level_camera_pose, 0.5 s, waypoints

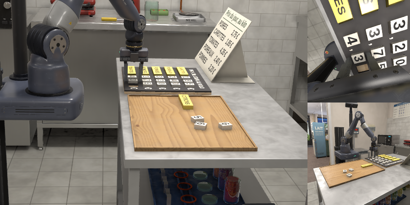R -61 558 1995, 0 100 0, 100 0 8, 46. Base. Camera 594, 1 31 95, 100 -4 0
R485639749500600500600500508046 B500500500

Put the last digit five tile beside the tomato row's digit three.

R494632732500600500599500514046
